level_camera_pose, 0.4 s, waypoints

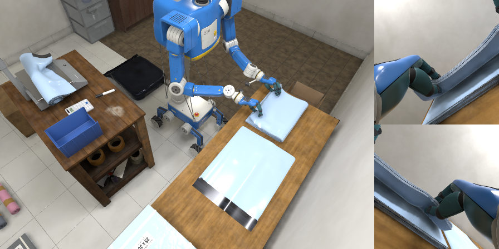R 442 1115 833, 57 67 -48, 51 -74 -43, 4, tips 26 30 125, 22 53 126, 7 45 125. L 578 1113 996, 58 66 -48, -51 75 42, 4, tips 5 -32 124, 22 -47 125, 10 -55 129. Base. Camera 1967, 1 83 56, 100 -1 0
R611779458557567452551426457004t500500500i500500500m500500500 L645778499558566452449575542004t500500500i500500500m500500500 B500500500

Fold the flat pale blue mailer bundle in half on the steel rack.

R611779458557567452551426457017t489496499i499513499m498519501 L644778499557567452449575543017t510505501i499482502m496488498
